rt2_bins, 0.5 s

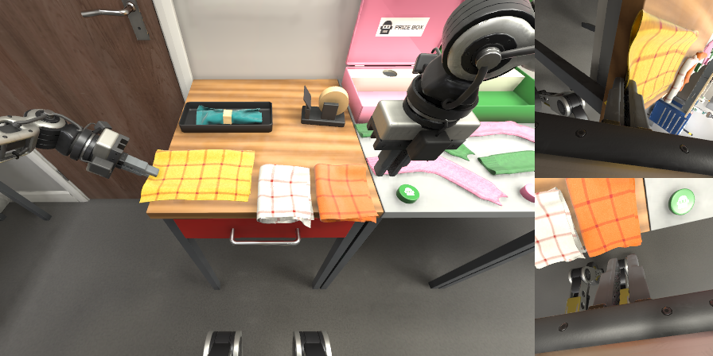R 370 -198 953, 9 0 -100, 1 -100 0, 11. L 474 277 811, 0 -76 -64, 1 -64 76, 3. Base. Head 0 52. Camera 115 0 1251, 62 0 -79, 0 -100 0

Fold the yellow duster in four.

0 128 128 128 128 128 128 230 129 123 143 143 127 128 254 128 128 128 128 128
